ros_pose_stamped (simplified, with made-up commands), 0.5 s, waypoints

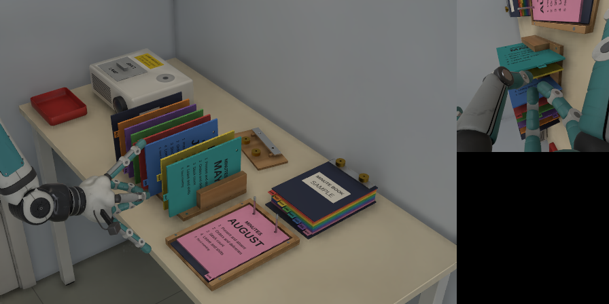R 586 -439 872, 93 -6 -35, -12 88 -47, 12, tips 0 -14 146, 113 -37 129, 8 12 147, -8 11 147, -113 -37 129. Base. Camera 1 -1399 1756, 54 62 -57, 76 -65 1
pose: {position: {x: 0.5857, y: -0.4385, z: 0.8725}, orientation: {x: -0.186, y: 0.801, z: -0.166, w: 0.544}}
gripper: {position: 0.0122}
thumb: {thumb_x: 0.0000, thumb_y: -0.0137, thumb_z: 0.1463}
index: {index_x: 0.1128, index_y: -0.0370, index_z: 0.1291}
middle: {middle_x: 0.0083, middle_y: 0.0119, middle_z: 0.1465}
ring: {ring_x: -0.0084, ring_y: 0.0114, ring_z: 0.1468}
little: {little_x: -0.1132, little_y: -0.0368, little_z: 0.1288}
base: {forward: 0.0000, left: 0.0000, turn_left: 0.000}

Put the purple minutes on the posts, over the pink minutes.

pose: {position: {x: 0.6391, y: -0.2427, z: 0.8736}, orientation: {x: -0.033, y: 0.819, z: 0.014, w: 0.573}}
gripper: {position: 0.0123}
thumb: {thumb_x: 0.0000, thumb_y: -0.0137, thumb_z: 0.1464}
index: {index_x: 0.1123, index_y: -0.0368, index_z: 0.1295}
middle: {middle_x: 0.0083, middle_y: 0.0117, middle_z: 0.1465}
ring: {ring_x: -0.0084, ring_y: 0.0113, ring_z: 0.1468}
little: {little_x: -0.1130, little_y: -0.0368, little_z: 0.1291}
base: {forward: 0.0001, left: -0.0002, turn_left: 0.000}
